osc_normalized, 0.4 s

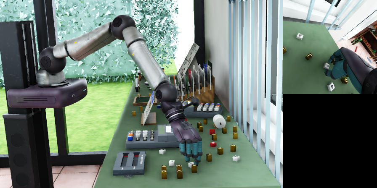R 675 -271 26, 0 0 -100, 70 -72 0, 16, tips 15 25 124, 15 68 126, 6 43 74, -10 41 66, -22 39 60. Base. Camera 828 -1436 501, -25 95 -21, 97 25 -5

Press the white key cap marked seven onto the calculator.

[0.006, -0.003, -0.007, 0.000, 0.000, 0.000, 0.90, 0.001, 0.028, 0.000, 0.007, -0.049, 0.001, 0.000, 0.000, 0.000, 0.000, 0.000, 0.000, 0.000, 0.000, 0.000, 0.000, 0.000, 0.000]
